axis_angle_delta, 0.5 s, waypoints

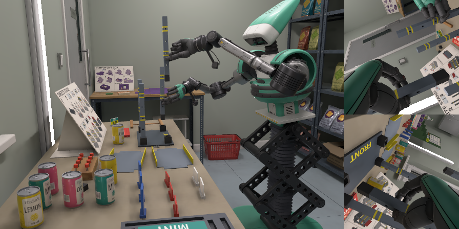R 593 -67 985, 95 1 -30, -1 100 0, 15, tips 16 32 124, 24 62 125, 5 61 125, -10 43 56, -22 42 51. L 593 139 1203, 95 -1 -31, 0 100 -1, 15, tips 15 -31 124, 24 -61 125, 7 -61 126, -10 -43 56, -22 -41 51. Base. Camera 755 1452 1229, -13 -97 -20, -99 14 -2

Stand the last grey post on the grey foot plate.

right position: 0.0 -0.4 -1.9; rotation: -0.13 -0.92 -0.36 0.1; gripper: 0.0; thumb: -0.1 2.0 -0.7; index: -0.2 -1.0 -0.4; middle: 0.0 -1.0 -0.4; ring: 0.0 0.0 0.0; little: 0.1 -0.1 0.1
left position: 0.2 -0.3 -12.1; rotation: 0.14 0.62 -0.77 0.1; gripper: 0.0; thumb: 0.1 -2.0 -0.7; index: -0.2 1.0 -0.3; middle: -0.1 1.1 -0.5; ring: 0.0 0.0 0.0; little: 0.1 0.1 0.1
base: -0.1 0.1 0.1
